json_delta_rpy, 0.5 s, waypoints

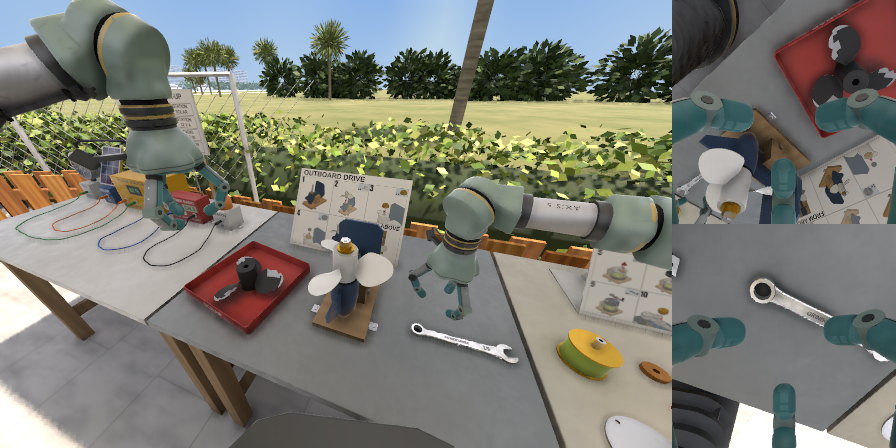R 481 -190 127, 0 0 -100, -26 -97 0, 59, tips 0 -37 139, 33 19 139, -33 19 139. L 429 298 338, 0 0 -100, 40 92 0, 46, tips 0 31 132, 26 -15 133, -27 -16 132. Base. Camera 115 9 534, 85 8 -52, 10 -100 0

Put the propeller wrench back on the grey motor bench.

{"right": {"position": {"x": -0.9, "y": -10.6, "z": 37.2}, "rotation": {"roll": 0.0, "pitch": 0.2, "yaw": -0.1}, "thumb": {"thumb_x": 0.0, "thumb_y": -0.8, "thumb_z": 0.3}, "index": {"index_x": -0.5, "index_y": -0.3, "index_z": 0.4}, "middle": {"middle_x": 0.0, "middle_y": 0.2, "middle_z": 0.4}}, "left": {"position": {"x": -0.3, "y": 0.3, "z": -0.7}, "rotation": {"roll": 0.0, "pitch": 0.0, "yaw": -0.7}, "thumb": {"thumb_x": 0.0, "thumb_y": 0.2, "thumb_z": 0.0}, "index": {"index_x": 0.1, "index_y": 0.0, "index_z": -0.1}, "middle": {"middle_x": -0.1, "middle_y": -0.1, "middle_z": -0.1}}, "base": {"forward": 0.3, "left": 0.1, "turn_left": 0.0}}
